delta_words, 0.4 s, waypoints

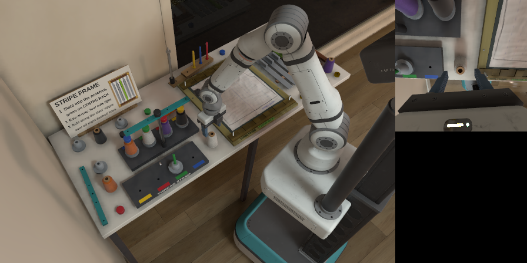R 19 1087 778, 0 100 0, 73 0 68, 64. Base. Camera 1998, -3 82 57, 100 4 0

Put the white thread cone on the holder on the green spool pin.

R down 57 near 3 tipaway 0
